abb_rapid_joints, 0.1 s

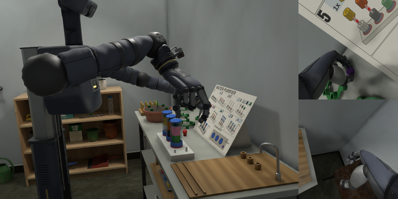R joints 103 78 -91 121 62 -92 78, 484 -397 311, 0 0 -100, 79 -61 0, 62, tips 15 8 124, 24 85 125, 7 85 125, -10 40 66, -21 39 60. L joints 60 44 -73 38 81 -33 -14, 682 506 17, 1 14 -99, -100 6 0, 21, tips 15 -27 124, 24 -62 126, 6 -63 125, -10 -40 66, -22 -39 60. Torso joints 713. Base. Camera 409 -1096 502, -5 98 -20, 100 4 -5
T_ROB_R: MoveAbsJ [103.3,77.5,-90.6,120.8,62.3,-92.4,78.0], vmax, fine, tool0;
T_ROB_R: g_MoveTo 61.8;
T_ROB_R: Set_thumb [14.5,8.4,123.8];
T_ROB_R: Set_index [23.7,85.4,125.2];
T_ROB_R: Set_middle [6.5,85.0,125.4];
T_ROB_R: Set_ring [-10.1,40.2,65.9];
T_ROB_R: Set_little [-21.5,39.4,59.7];
T_ROB_L: MoveAbsJ [60.3,44.4,-72.8,38.5,80.5,-33.5,-14.0], vmax, fine, tool0;
T_ROB_L: g_MoveTo 20.9;
T_ROB_L: Set_thumb [14.8,-26.7,124.5];
T_ROB_L: Set_index [23.7,-62.1,126.0];
T_ROB_L: Set_middle [6.0,-63.0,125.5];
T_ROB_L: Set_ring [-9.8,-40.2,66.0];
T_ROB_L: Set_little [-21.6,-39.2,59.6];
Set_torso [713.1];
Set_base [0.0,0.0,0.0];

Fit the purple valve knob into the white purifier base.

T_ROB_R: MoveAbsJ [103.4,77.5,-90.6,120.8,62.3,-92.4,78.0], vmax, fine, tool0;
T_ROB_R: Set_thumb [14.1,8.3,123.8];
T_ROB_R: Set_index [23.7,85.7,125.2];
T_ROB_R: Set_little [-21.0,39.5,59.4];
T_ROB_L: MoveAbsJ [60.3,44.5,-72.8,38.5,80.6,-33.6,-14.1], vmax, fine, tool0;
T_ROB_L: g_MoveTo 5.6;
T_ROB_L: Set_thumb [15.4,-30.0,123.9];
T_ROB_L: Set_index [23.7,-60.2,125.5];
T_ROB_L: Set_middle [6.0,-62.1,125.0];
T_ROB_L: Set_ring [-10.7,-40.3,66.1];
T_ROB_L: Set_little [-21.4,-39.3,59.7];
